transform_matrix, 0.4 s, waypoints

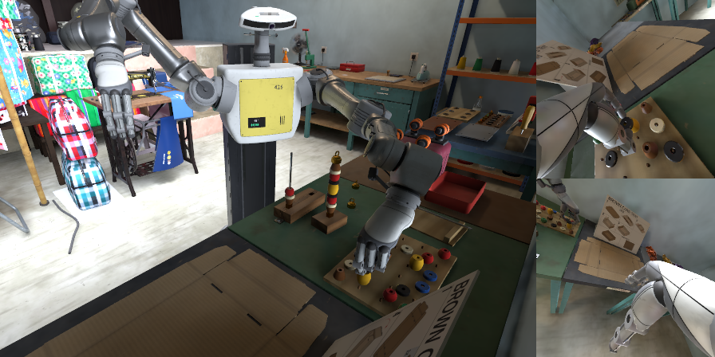R 423 -474 1079, 0 0 -100, 100 0 0, 104, tips 9 -10 133, 25 112 135, 7 113 135, -11 113 131. L 833 -30 847, 0 0 -100, -45 89 0, 12, tips 17 -32 122, 18 -72 123, 7 -47 75, -11 -45 67. Base. Camera 1236 -409 1305, -84 31 -44, 34 94 1
right matrix: 0.000 1.000 -0.003 0.423 1.000 0.000 0.002 -0.474 0.002 -0.003 -1.000 1.079; gripper: 0.104; thumb: 0.009 -0.010 0.133; index: 0.025 0.112 0.135; middle: 0.007 0.113 0.135; ring: -0.011 0.113 0.131
left matrix: -0.893 -0.449 0.002 0.833 -0.450 0.893 -0.002 -0.030 -0.001 -0.003 -1.000 0.847; gripper: 0.012; thumb: 0.017 -0.032 0.122; index: 0.018 -0.072 0.123; middle: 0.007 -0.047 0.075; ring: -0.011 -0.045 0.067
base: 0.000 0.000 0.000

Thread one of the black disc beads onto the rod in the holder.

right matrix: 0.000 1.000 -0.003 0.424 1.000 0.000 0.001 -0.473 0.001 -0.003 -1.000 1.079
left matrix: -0.893 -0.450 0.005 0.834 -0.450 0.893 -0.003 -0.035 -0.003 -0.005 -1.000 0.838; gripper: 0.008; thumb: 0.016 -0.034 0.122; index: 0.018 -0.070 0.123
